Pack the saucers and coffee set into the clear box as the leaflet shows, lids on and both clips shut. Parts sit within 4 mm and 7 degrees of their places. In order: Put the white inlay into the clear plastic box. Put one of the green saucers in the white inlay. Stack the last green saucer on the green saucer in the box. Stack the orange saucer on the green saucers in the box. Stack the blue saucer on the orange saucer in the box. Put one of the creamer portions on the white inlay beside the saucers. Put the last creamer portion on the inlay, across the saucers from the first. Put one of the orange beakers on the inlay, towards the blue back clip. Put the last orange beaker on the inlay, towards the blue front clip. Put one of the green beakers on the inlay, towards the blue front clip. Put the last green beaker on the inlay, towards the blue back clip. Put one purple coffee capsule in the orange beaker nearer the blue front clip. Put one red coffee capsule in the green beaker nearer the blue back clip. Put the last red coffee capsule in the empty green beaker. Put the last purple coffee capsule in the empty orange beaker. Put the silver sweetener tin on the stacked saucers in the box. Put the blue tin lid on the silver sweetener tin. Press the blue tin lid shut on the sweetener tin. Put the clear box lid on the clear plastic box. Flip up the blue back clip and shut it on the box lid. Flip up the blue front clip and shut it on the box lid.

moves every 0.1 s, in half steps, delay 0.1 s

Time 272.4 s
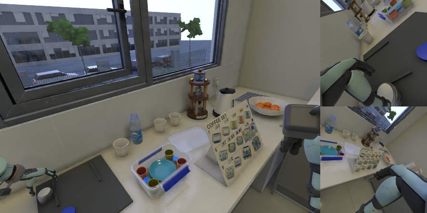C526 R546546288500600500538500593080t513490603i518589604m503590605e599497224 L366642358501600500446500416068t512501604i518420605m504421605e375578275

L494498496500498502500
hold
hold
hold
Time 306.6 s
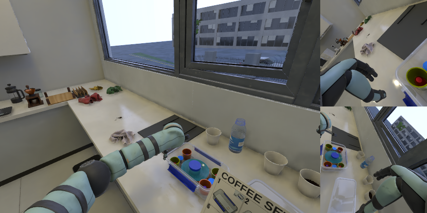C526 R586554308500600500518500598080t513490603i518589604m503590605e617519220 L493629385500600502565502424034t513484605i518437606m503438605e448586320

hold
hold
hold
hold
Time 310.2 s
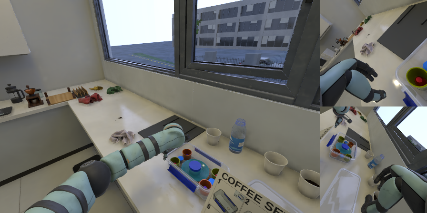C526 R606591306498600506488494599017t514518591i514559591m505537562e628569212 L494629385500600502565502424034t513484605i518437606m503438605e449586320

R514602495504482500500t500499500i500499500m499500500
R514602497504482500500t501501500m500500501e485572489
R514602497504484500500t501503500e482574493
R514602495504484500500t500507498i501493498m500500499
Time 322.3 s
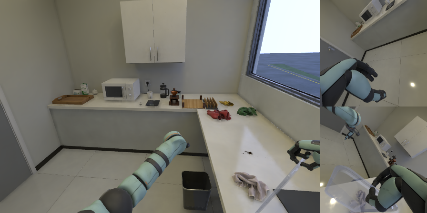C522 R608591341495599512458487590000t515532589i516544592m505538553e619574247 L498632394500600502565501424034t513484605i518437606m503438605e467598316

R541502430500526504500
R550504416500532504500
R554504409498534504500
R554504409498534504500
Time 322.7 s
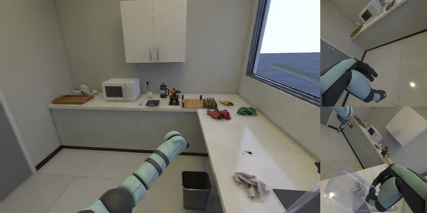C522 R619592325495599514480486597000t515532589i516544592m505538553e627574227 L498632394500600502565502424034t513484605i518437606m503438605e466598316

R552504411498534506500
R550504412498534506500
R552502411498534504500
R550502416498534504500
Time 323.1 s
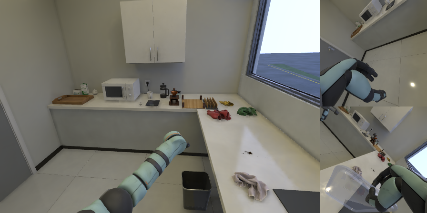C522 R632594306495599515507486599000t515532589i516544592m505538553e630568205 L498632395500600502565502424034t513484605i518437606m503438605e467598316

R541502430498528504500
R528500449498520502500
R513498473
R502498492
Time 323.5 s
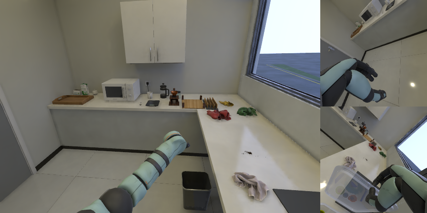C522 R639595296495599515522487597000t515532589i516544592m505538553e629561194 L498632395500600502565502424034t513484605i518437606m503438605e467598317

hold
hold
hold
hold
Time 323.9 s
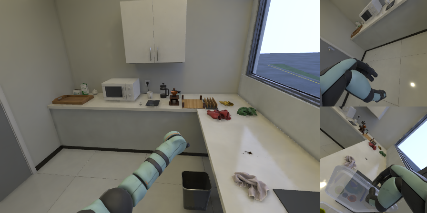C522 R639595295495599514522487597000t515532589i516544592m505538553e629561193 L498632395500600502565502424034t513484605i518437606m503438605e467598316

R494496496
hold
hold
hold
R502516496
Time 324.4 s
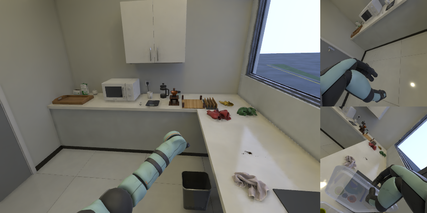C522 R639595295495599514522487597000t515532589i516544592m505538553e629561193 L498632395500600502565502424034t513484605i518437606m503438605e467598316

R506532490502500500500
R503528474
R496516456500498498500e490486462
R489512436500496498500
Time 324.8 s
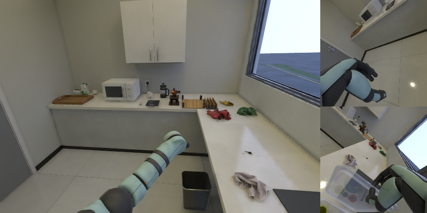C522 R640601291495599515522486597000t515532589i516544592m505538553e628560188 L498632395500600502565502424034t513484605i518437606m503438605e466598316

R482520425500494498500e477474441
R480530423500494496500e475522433 Le502496500
R484536419498494496500e471556429 Le502498502
R488544420498494496500
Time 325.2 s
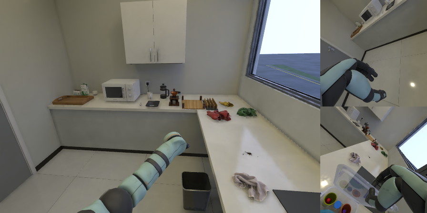C522 R639607276497599516517485597000t515532590i516544592m505538553e623564173 L498633395500600502565501424034t513484605i518437606m503438605e467598317

R489550426498494496500t502511497i504484484
R487556431498494496500
R487560435498492496500t502513495
R487564441498492498500t503514493i504485486
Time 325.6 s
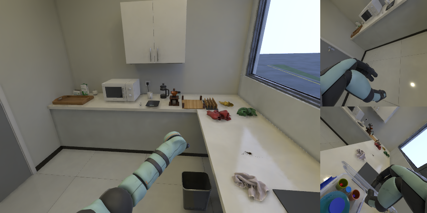C522 R637619260500599515512485598000t515529592i516543590m505538553e614576160 L498633395500600502565502424034t513484605i518437606m503438605e467598317

R487566447498494498500
R490572452498496500500t502516492i503487490
R492576460500498502500
R493578468500498504500
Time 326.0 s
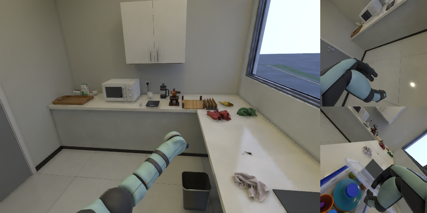C522 R636635249499599515508485599000t516528593i517541588m505538553e606586153 L498633395500600502565502424034t513484605i518437606m503438605e467598317

R495578472500498506500
R495566480500500506500t501516491i502489493
R495550488500500506500
R496526494
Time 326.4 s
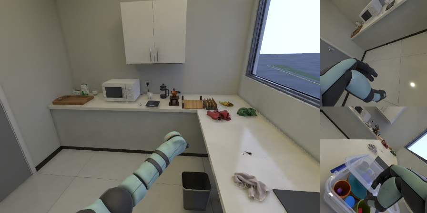C522 R635651244495599515508485599000t516528593i517540587m505538553e601595154 L498633395500600502565502424034t513484605i518437606m503438605e467597317

R496506496498500500500t502517490i502491495
hold
hold
Rt502517489i502492496
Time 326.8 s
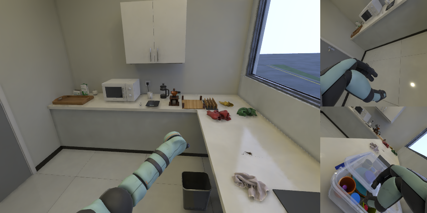C522 R635654243494599515508485599000t516528593i517540586m505538553e601596154 L498633395500600502565502424034t513484605i518437606m503438605e467598317

hold
R502496500i502492497
hold
Ri501493498
hold
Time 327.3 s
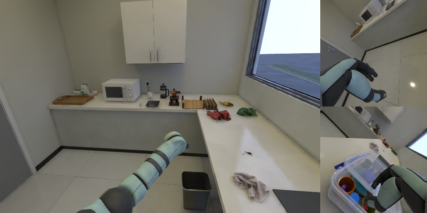C522 R635654243494599515508485599000t516528593i517540586m505538553e601596154 L498633395500600502565502424034t513484605i518437606m503438605e467598317

Rt502518488i501493499
hold
R498498498500494500500
R498498496500486500500
R498500494500486500500t502518487i501494500
R498508494
